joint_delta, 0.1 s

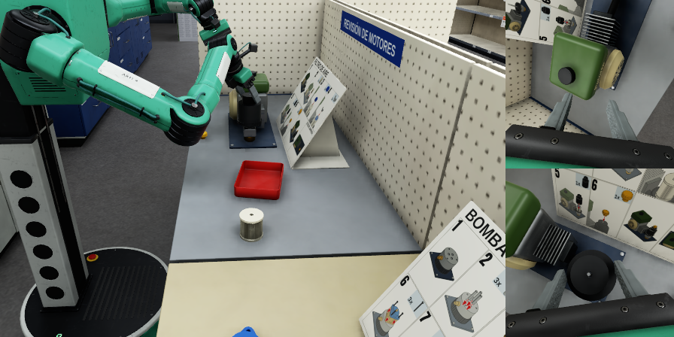R joints 61 8 -68 96 -139 85 41, 607 119 175, 43 30 -85, 57 -82 -1, 72. L joints 89 70 -84 128 -112 85 -27, 533 339 267, 42 9 -90, -90 -8 -43, 52. Torso joints 732. Base. Camera 526 -1236 614, 6 88 -47, 100 -7 1

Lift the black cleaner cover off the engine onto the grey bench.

R500500500500501500500460 B500500500
